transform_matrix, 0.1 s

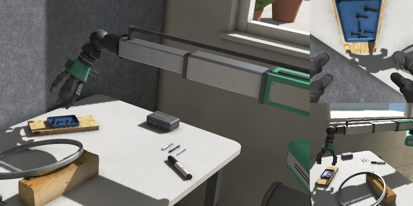R 669 837 873, -12 54 -83, -98 -22 0, 93, tips 18 -54 146, 18 54 147, -18 54 147, -18 -54 147. Camera -1051 852 1571, 91 -19 -38, -17 -98 8
matrix: 0.184 -0.976 -0.117 0.669 -0.812 -0.218 0.542 0.837 -0.554 -0.005 -0.832 0.873; gripper: 0.093; thumb: 0.018 -0.054 0.146; index: 0.018 0.054 0.147; middle: -0.018 0.054 0.147; ring: -0.018 -0.054 0.147

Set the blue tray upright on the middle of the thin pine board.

matrix: 0.186 -0.976 -0.115 0.669 -0.820 -0.218 0.529 0.837 -0.541 -0.004 -0.841 0.897; index: 0.018 0.055 0.147; middle: -0.018 0.054 0.146; ring: -0.018 -0.055 0.147
